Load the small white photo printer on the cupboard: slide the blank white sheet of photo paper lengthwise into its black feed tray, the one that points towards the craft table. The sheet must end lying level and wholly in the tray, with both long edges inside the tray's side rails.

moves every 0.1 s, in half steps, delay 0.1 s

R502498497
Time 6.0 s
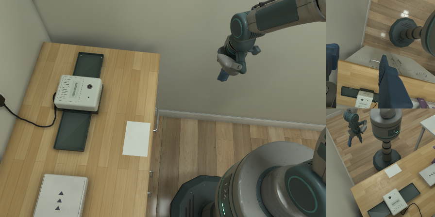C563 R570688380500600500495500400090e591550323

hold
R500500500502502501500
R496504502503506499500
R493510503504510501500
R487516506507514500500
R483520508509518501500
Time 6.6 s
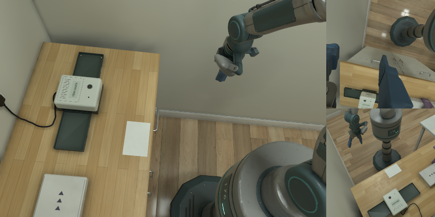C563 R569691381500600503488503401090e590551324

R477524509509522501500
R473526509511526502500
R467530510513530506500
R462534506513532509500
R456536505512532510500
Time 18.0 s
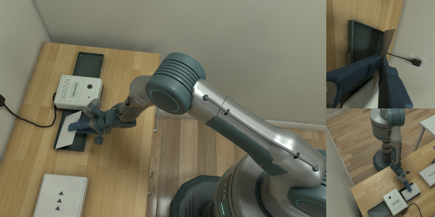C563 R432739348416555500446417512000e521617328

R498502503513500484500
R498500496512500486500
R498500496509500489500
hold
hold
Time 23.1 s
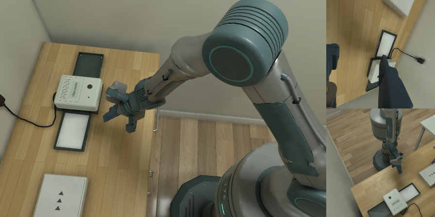C563 R470713347442581503419442505090e543575322

hold
hold
hold
hold
hold
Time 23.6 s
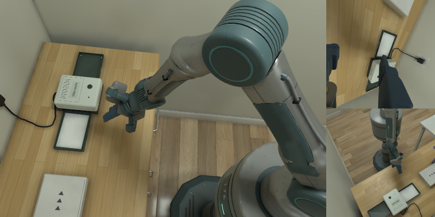C563 R470713347442581503419442505090e543575322

done
